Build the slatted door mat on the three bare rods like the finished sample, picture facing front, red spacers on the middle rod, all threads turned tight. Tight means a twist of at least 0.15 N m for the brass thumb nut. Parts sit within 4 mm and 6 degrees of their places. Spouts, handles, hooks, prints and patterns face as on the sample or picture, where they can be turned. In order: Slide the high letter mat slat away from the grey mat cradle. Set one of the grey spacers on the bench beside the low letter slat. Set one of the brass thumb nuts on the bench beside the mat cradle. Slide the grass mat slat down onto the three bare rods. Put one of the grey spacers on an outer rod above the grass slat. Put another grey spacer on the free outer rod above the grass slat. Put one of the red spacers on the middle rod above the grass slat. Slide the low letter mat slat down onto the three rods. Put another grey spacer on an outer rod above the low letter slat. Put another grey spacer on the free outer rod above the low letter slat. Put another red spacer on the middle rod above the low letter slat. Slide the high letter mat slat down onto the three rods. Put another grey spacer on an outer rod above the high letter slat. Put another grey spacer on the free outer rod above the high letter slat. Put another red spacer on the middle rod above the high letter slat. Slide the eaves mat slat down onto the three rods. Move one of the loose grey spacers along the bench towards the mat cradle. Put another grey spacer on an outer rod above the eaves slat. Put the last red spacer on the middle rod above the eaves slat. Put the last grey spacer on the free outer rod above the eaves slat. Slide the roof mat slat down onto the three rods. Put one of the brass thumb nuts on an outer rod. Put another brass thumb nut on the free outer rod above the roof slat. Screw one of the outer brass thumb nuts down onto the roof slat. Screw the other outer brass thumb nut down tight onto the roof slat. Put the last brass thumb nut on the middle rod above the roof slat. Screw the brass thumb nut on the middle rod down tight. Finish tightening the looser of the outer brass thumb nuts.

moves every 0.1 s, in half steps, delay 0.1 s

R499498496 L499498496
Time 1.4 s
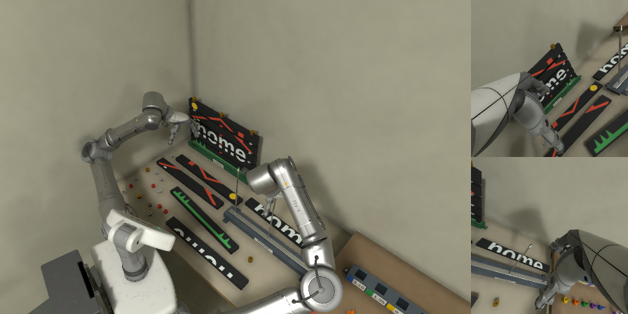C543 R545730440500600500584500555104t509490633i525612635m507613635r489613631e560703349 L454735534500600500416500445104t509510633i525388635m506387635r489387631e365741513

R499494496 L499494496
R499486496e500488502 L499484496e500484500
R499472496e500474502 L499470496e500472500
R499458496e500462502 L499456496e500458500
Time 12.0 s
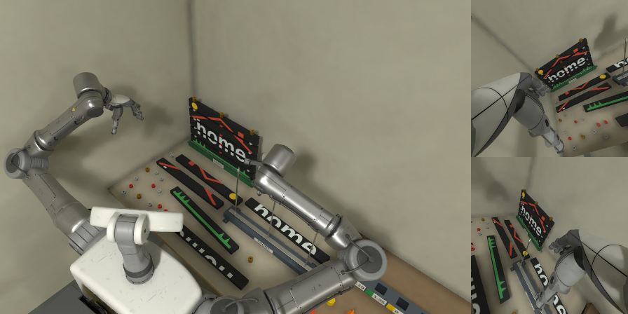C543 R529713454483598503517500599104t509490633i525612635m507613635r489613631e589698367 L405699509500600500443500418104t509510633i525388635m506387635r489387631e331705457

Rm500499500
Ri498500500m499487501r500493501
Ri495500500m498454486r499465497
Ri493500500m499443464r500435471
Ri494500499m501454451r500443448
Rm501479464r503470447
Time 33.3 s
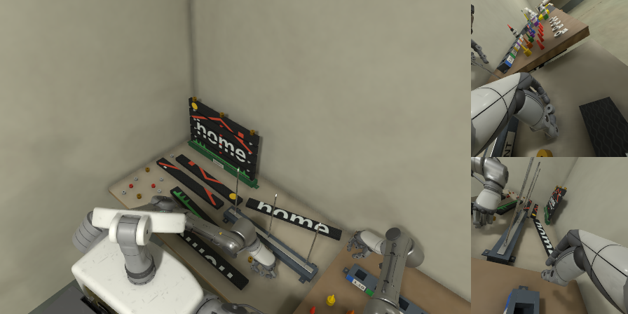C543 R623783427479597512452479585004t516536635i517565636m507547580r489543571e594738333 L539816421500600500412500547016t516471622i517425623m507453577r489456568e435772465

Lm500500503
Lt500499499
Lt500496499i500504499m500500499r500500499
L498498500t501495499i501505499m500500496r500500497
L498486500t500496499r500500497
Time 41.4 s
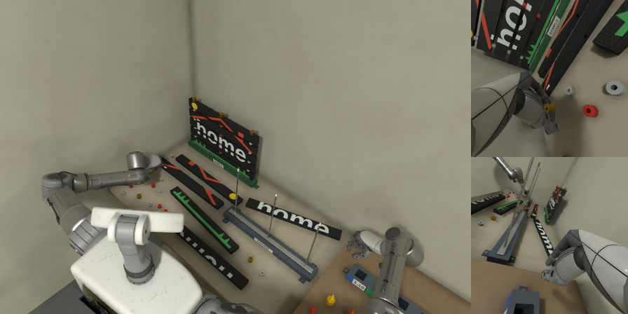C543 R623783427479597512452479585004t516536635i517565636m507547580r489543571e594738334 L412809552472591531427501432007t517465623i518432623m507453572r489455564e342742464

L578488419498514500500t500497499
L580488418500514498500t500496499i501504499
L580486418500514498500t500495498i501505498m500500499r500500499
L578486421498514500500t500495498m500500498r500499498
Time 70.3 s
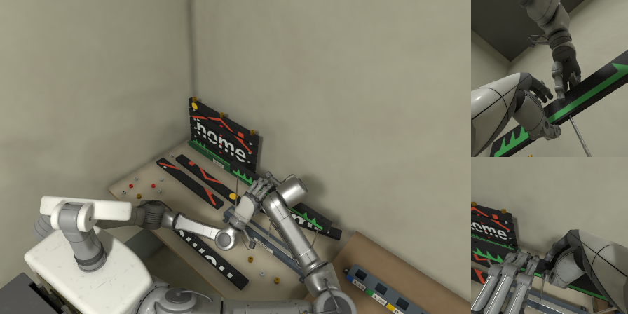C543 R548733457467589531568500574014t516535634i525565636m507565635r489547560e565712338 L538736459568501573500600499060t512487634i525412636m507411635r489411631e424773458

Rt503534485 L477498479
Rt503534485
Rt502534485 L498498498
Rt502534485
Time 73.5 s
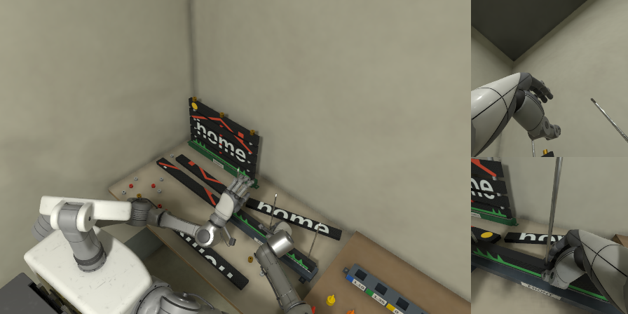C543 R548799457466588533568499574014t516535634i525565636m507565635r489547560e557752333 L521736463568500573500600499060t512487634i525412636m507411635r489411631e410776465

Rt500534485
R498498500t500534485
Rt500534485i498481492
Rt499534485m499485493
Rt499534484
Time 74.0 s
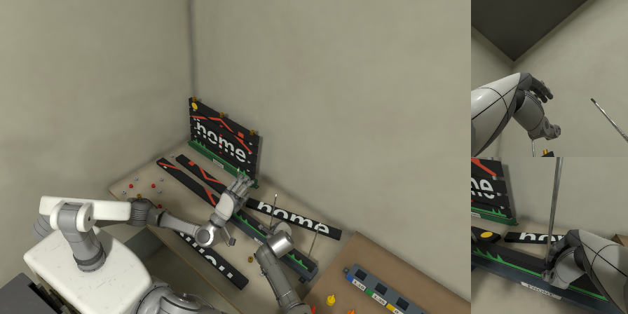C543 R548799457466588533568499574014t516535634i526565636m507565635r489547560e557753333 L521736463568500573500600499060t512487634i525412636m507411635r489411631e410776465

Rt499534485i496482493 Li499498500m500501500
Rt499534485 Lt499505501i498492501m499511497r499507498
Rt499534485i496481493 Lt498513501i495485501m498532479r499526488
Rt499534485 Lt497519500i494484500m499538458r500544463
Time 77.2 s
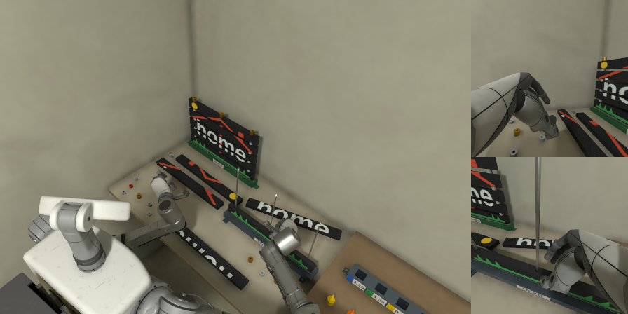C543 R552789453466588533568499574036t514525634i526577635m506577635r489543571e560743329 L432781516513563576575544450015t516472623i518427624m507453580r489456571e374804437

L408540556470474484500e497498505
L408540556470474484500e498496511
L410540555472474486500e500494516
L408540556472474486500e501492522
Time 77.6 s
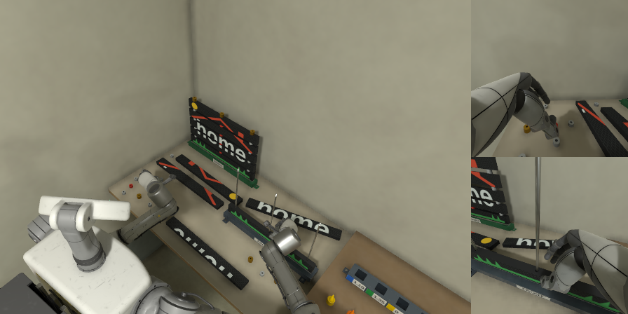C543 R552789453466588533568499574036t514525634i526577635m506577635r489543571e560743329 L413790527509577563587525457015t516472623i518427624m507453580r489457571e373804438

L406540556472474484500e511490522
L412540555472476484500e525490521
L417538552474478485500e523486528
L430532543479480488500
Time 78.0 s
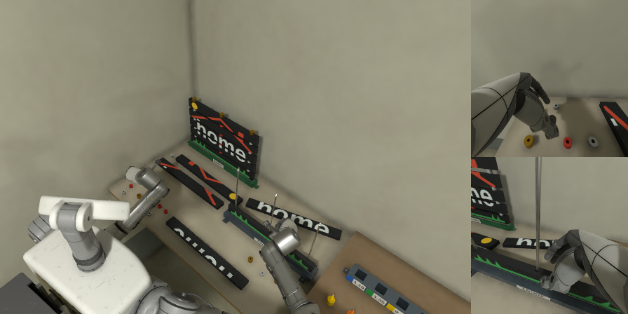C543 R552789453466588533568499574036t514525634i526577635m506577635r489543571e560743329 L395799538508588548595507470015t516472623i518427624m507453580r489457571e376802442

L447520530484486493500
L469510515491492496500
L487502505
hold
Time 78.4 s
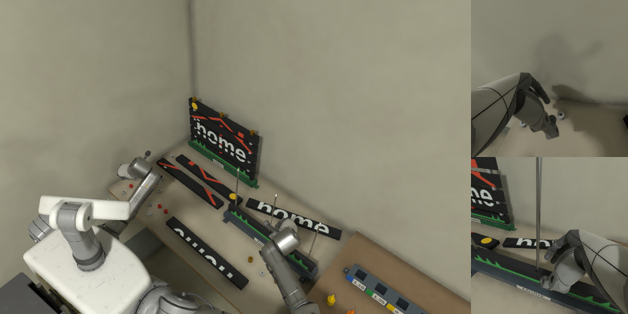C543 R552789453466588533568499574036t514525634i526577635m506577635r489543571e560743329 L386804543509591539598500478015t516472623i518427624m507453580r489457571e376800446

hold
hold
R498498500
R500498500 L500500500
hold
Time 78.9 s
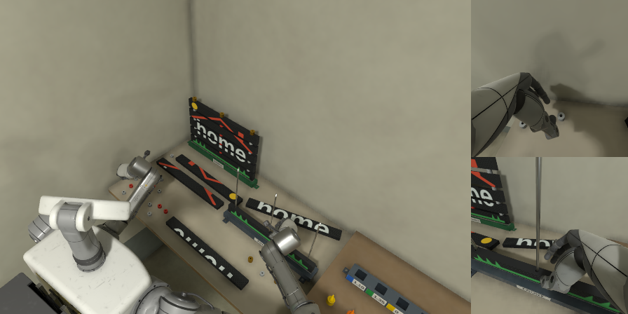C543 R552789454466588533568499574036t514525634i526577635m506577635r489543571e560743329 L386804543509591540598500478015t516472623i518427624m507453580r489457571e376800446

L500500500
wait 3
Rt499496501i499505501m500496498
Rt498486502i497517502m499482486
Rt496475501i496527501m499472467
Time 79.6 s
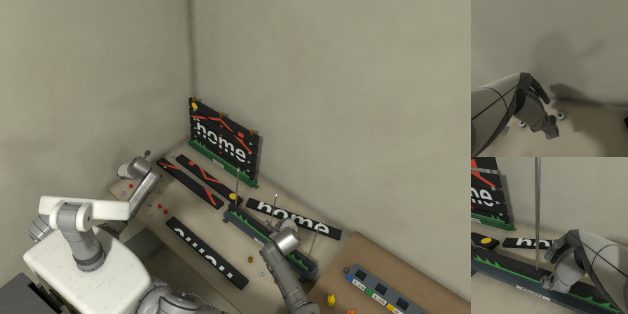C543 R552789453466588533568499574038t514523634i525580636m506574634r489543571e560743329 L386804543509591540598500478015t516472623i518427624m507453580r489457571e376800446

Rt496472499i493525499m500476457
Rt497478497i494519496m501489466
Ri495509497m501498479
hold
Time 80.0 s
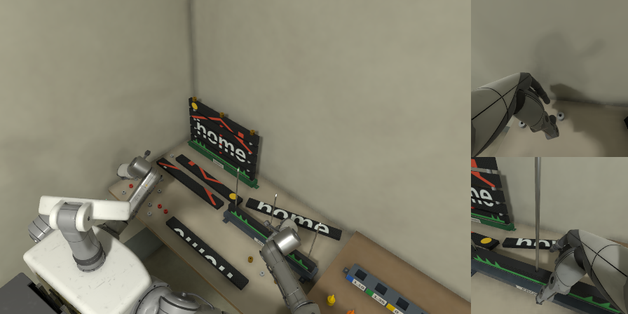C543 R552789453466588533568499574069t509492634i518609635m506547587r489543571e560743329 L386804543509591540598500478015t516472623i518427624m507453580r489457571e376800446

Rm500500495
L498500498
L498508502
L499516506
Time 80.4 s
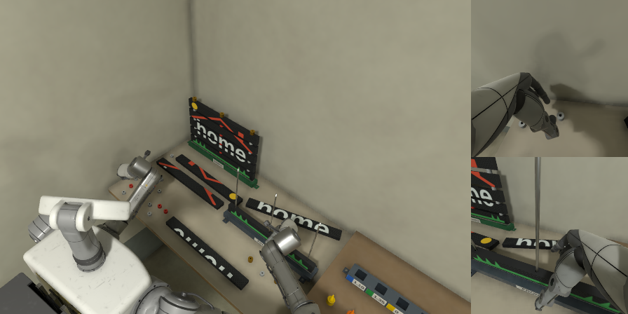C543 R552789453466588533568499574072t509490633i516609635m506547580r489543571e560743329 L386804543509591540598500478015t516472623i518427624m507453580r489457571e376800446

L502528510
L503534514
L503538514
L501534514
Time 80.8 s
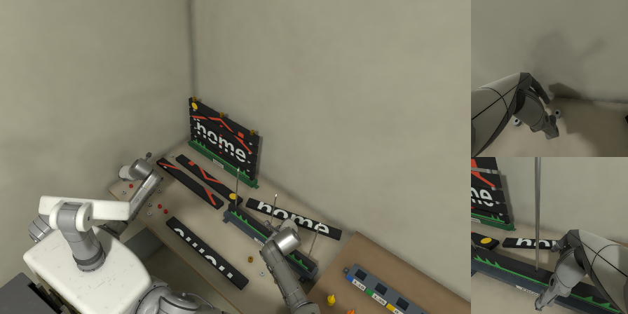C543 R552789453466588533568499574072t509490633i516609635m506547580r489543571e560743329 L387811546509591539598500478015t516472623i518427624m507453580r489457571e376800446

L501528512
L502520508t500498500i500502500
L501510504t501494500i500505500
L500504500
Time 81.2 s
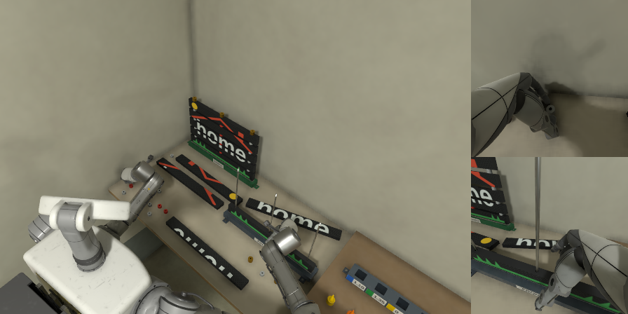C543 R552789453466588533568499574072t509490633i516609635m506547580r489543571e560743329 L387816548509591540598500478013t516470622i518429624m507453580r489457571e377800446

Lt501495500i501505500
Lt501495500i501505500
L498502500t501495500i501505500
Lt500499500i500501500
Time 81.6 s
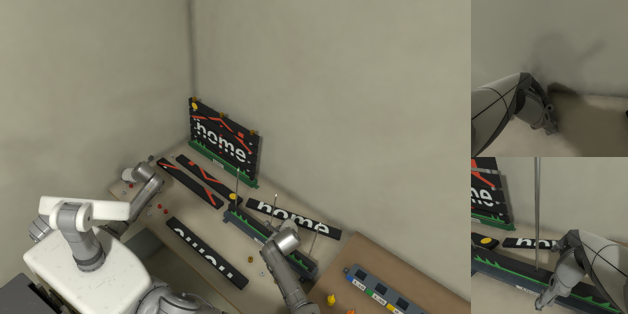C543 R552789453466588533568499574072t509490633i516609635m506547580r489543571e560743329 L388816548509591540598500478005t517465622i519434624m507453580r489457571e377800446

L498504500t500497499i500503498m500500498r500500499
Lt500496498i500504497m500500496r500500497
Lt500495499i500505498r500500497
Lt500495499m500500497r500500497
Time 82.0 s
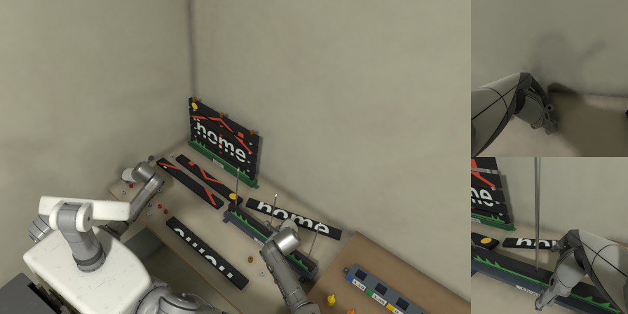C543 R552789453466588533568499574072t509490633i516609635m506547580r489543571e560743329 L388817548509591540598500478004t517464622i519434623m507453577r489456569e377800446

Lt500495499m500500497r500500497
hold
L498500498t500495499i501504499m500500497r500500497
L498492498
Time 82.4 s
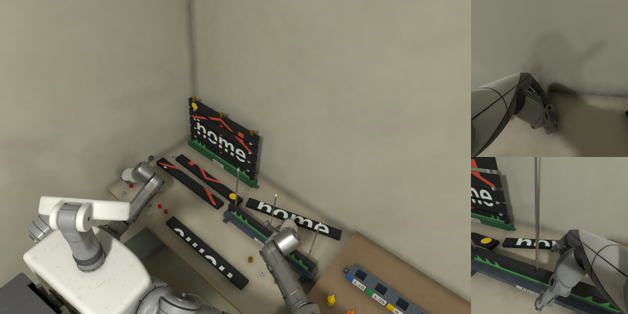C543 R552789453466588533568499574072t509490633i516609635m506547580r489543571e560743329 L388816548509591540598500478004t517464622i519434623m507453573r489456565e377800446

L500480498t500495499m500500497r500499497e498494511
L511464493500506500500t500497499i500503499e498494511
L526452486500516500500m500500499r500499500
L546446477500526500500m500500501
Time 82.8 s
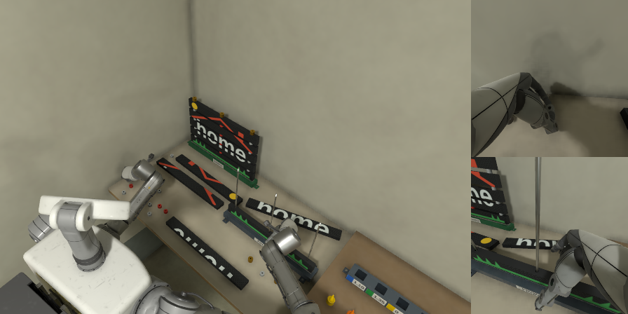C543 R552789454466588533568499574072t509490633i516609635m506547580r489543571e560743329 L390810547511591539596500473004t517464622i518434624m507453571r489455563e376799447

L563444471500536500500t500498500m500500502r500500502
L576442466500542500500
L580442463500546500500e506500501
L580444463500546498500t500496499i501504499e505496505
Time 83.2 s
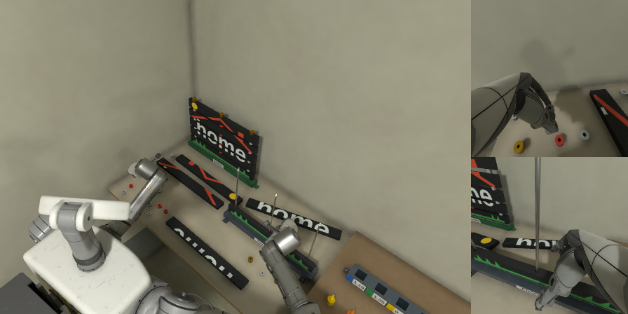C543 R552789453466588533568499574072t509490633i516609635m506547580r489543571e560743329 L406798540521591535585501447005t517465623i518434624m507453573r489455565e378800445

L580444463500546498500t500495498i501505498r500500499e510494510
L582442463500548498500t500495498m500500499e518492514
L582444463500548500500t500494498m500499498r500499498e522488517
L582444465500546500500t500495499i501505498e525484521
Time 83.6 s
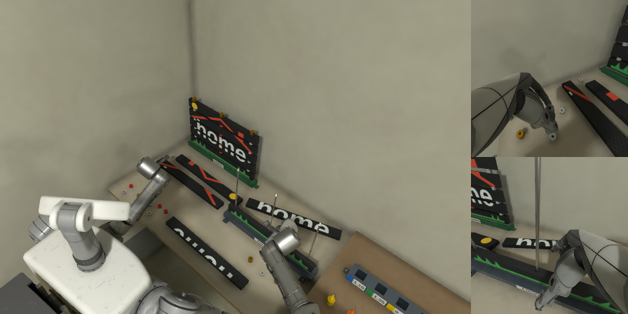C543 R552789453466588533568499574072t509490633i516609635m506547580r489543571e560743329 L426786531532592524559501419004t517464622i519435624m507452571r489455563e381798448

L582444465500546498500t500495499m500500498r500499498e528482524
L582442465498548498500t500495499e533478527
L582442465498548498500e535476529
L582442465500546498500e540472530
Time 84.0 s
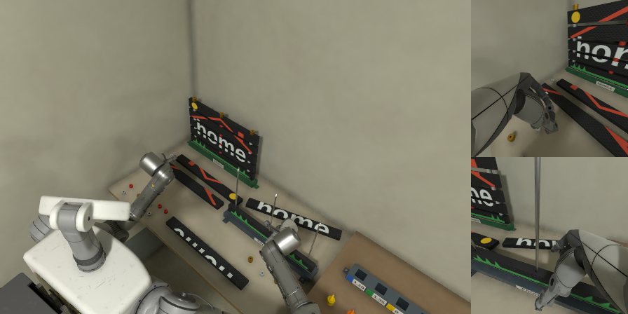C543 R552789453466588533568499574072t509490633i516609635m506547580r489543571e560743329 L442775524538592513533500405004t517464622i519435624m507452570r489454562e387794453

L582442465500546498500e542470531
L583440467500546498500e541464536
L583442467500546498500e523456548
L582442465500546498500e523454548
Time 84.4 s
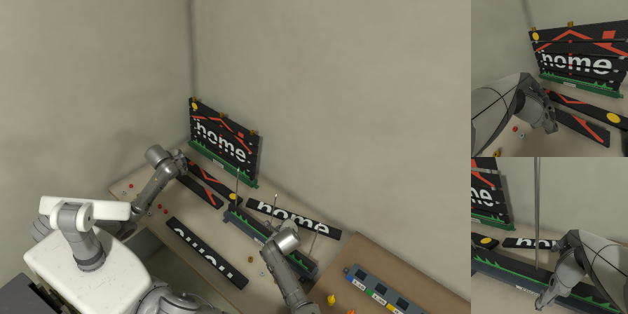C543 R552789453466588533568499574072t509490633i516609635m506547580r489543571e560743329 L460764517540592501500501400004t517464622i519435624m507452570r489454562e394787461

L582442465498546498500e538454539
L585442466498548498500
L585442466500548498500
L585440466500546498500e541444536
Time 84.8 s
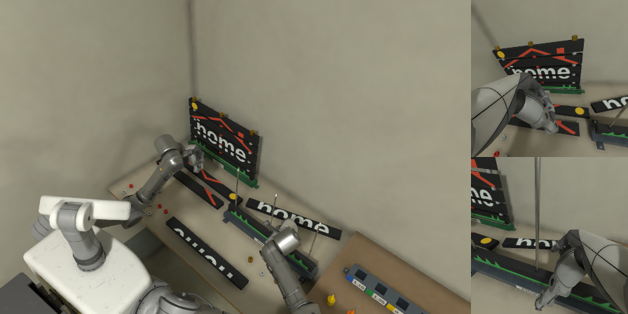C543 R552789453466588533568499574072t509490633i516609635m506547580r489543571e560743329 L478752509537592487466500406004t517464622i519435624m507452570r489454562e404777468

L584440464500546498500e532436542
L583442467498546498500e539434534
L583442467497544497500e550436521
L581444467499542496500e551436517
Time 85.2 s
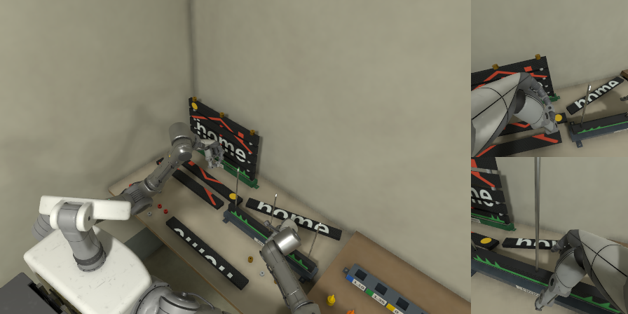C543 R552789453466588533568499574072t509490633i516609635m506547580r489543571e560743329 L496741501531592475437499422004t517464622i519435624m507452570r489454562e413763475

L573448469499540496500e531430528
L552460478500530498500e518442525
L532472489500518498500
L515486494499508496500
